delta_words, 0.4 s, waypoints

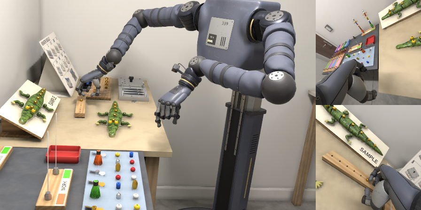R -282 484 1611, -3 100 0, -99 -3 -16, 12, tips 17 28 107, 17 66 108, 6 43 74, -10 41 66, -21 39 59. L 69 424 1189, 0 100 0, 81 0 59, 34, tips 15 -13 124, 15 -80 125, 6 -43 74, -10 -41 66, -21 -39 60. Base. Camera 527, 3 29 96, 100 -9 0

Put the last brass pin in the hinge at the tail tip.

R left 24 away 6 tipaway 0 open 1t500500500i500500500m500500500r500500499l501500499 L right 0t500500500i500500500m500499499r500500499l500500500
